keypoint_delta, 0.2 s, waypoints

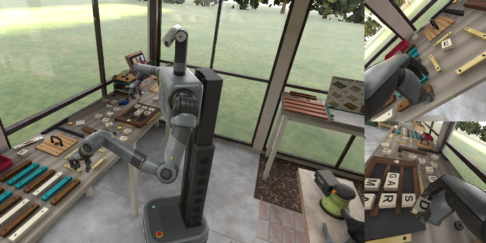R -312 811 1729, 22 94 -25, -77 1 -64, 35, tips 17 20 124, 26 71 125, 6 71 125, -14 43 56. L -435 809 857, 0 100 0, 94 0 -35, 45, tips 17 -16 124, 26 -77 125, 6 -77 125, -13 -40 67. Base. Camera 1744, 4 51 86, 100 -8 0

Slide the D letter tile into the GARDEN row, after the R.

R526504491495500506527500516t502520496i499490498m500490497r500500500 L500500500504499498496499501t500501500i500500500m500501500r500500500 B500500500
